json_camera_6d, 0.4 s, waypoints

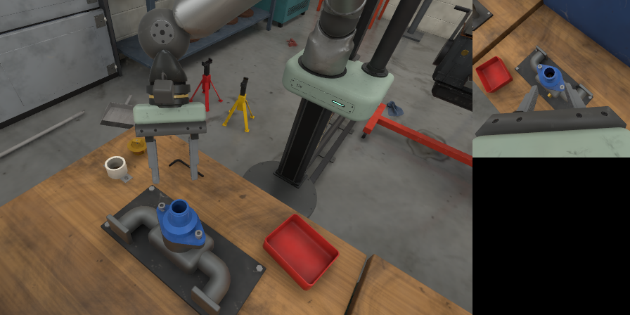R -107 29 488, 1 96 27, -97 8 -23, 54. Base. Camera 583, 11 -68 -73
{"arm": {"position": [-0.107, 0.029, 0.488], "rotation": [0.244, 0.259, -0.935, -0.970, 0.079, -0.231], "gripper": 0.054}, "base": [0.000, 0.000, 0.000]}

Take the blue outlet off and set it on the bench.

{"arm": {"position": [-0.098, 0.039, 0.486], "rotation": [0.106, 0.145, -0.984, -0.993, -0.041, -0.113], "gripper": 0.054}, "base": [0.000, 0.000, 0.001]}
